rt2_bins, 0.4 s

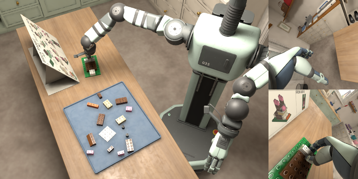R 102 -712 43, 7 4 -100, -79 -61 -8, 15, tips 13 22 105, 20 50 105, 5 50 104, -9 36 47. L 571 92 390, 0 0 -100, -100 0 0, 81, tips 13 10 103, 18 -89 104, 3 -89 105, -11 -90 102. Base. Camera 996 -12 1280, -53 -23 -82, -41 91 0

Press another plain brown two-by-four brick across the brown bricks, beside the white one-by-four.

0 144 140 154 130 127 167 107 128 117 128 128 142 128 128 142 129 128 127 133 128 128 128 128 128 128 0 128 128 128 128 128 128 128 128 128 128 128 128 128 128 128
